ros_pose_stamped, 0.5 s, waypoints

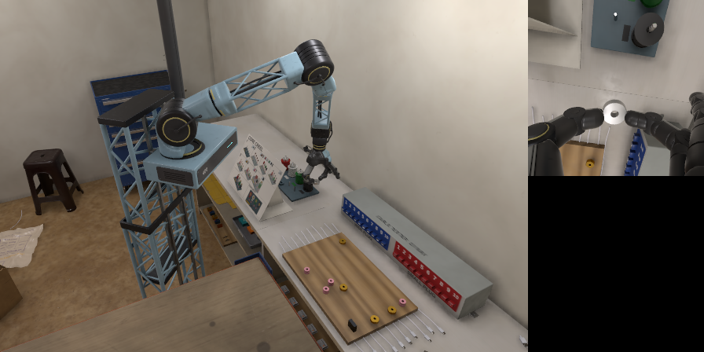R 457 497 164, -1 -1 -100, 62 79 -1, 27, tips 0 -28 158, 30 111 168, 0 22 161, -30 110 168. Base. Camera 759 -1016 1156, -30 79 -53, 94 34 -2
pose: {position: {x: 0.4573, y: 0.4972, z: 0.1641}, orientation: {x: -0.326, y: -0.945, z: 0.005, w: 0.004}}
gripper: {position: 0.0271}
thumb: {thumb_x: 0.0000, thumb_y: -0.0283, thumb_z: 0.1579}
index: {index_x: 0.0303, index_y: 0.1107, index_z: 0.1678}
middle: {middle_x: 0.0000, middle_y: 0.0221, middle_z: 0.1609}
ring: {ring_x: -0.0303, ring_y: 0.1101, ring_z: 0.1679}
base: {forward: 0.0000, left: 0.0000, turn_left: 0.000}

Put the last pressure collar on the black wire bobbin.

pose: {position: {x: 0.3967, y: 0.6120, z: 0.1459}, orientation: {x: -0.325, y: -0.946, z: 0.003, w: 0.004}}
gripper: {position: 0.0127}
thumb: {thumb_x: 0.0000, thumb_y: -0.0257, thumb_z: 0.1567}
middle: {middle_x: 0.0000, middle_y: 0.0186, middle_z: 0.1594}
ring: {ring_x: -0.0303, ring_y: 0.1102, ring_z: 0.1682}
